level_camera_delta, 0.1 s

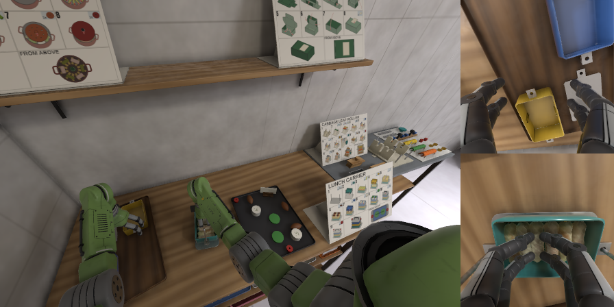R -122 796 430, 0 100 0, 19 0 -98, 6, tips 18 -11 147, 18 11 147, -18 11 147, -18 -12 146. L -451 737 349, 0 100 0, -98 0 -17, 106, tips 18 62 147, 18 -61 147, -18 -61 147, -18 61 147. Base. Camera 1688, 0 65 76, 100 0 0

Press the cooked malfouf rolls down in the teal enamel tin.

R499501499500500500501t500500500i500500500m500500501r500500500 L500500500500500500499i500500500m500500500r500500500 B500500500
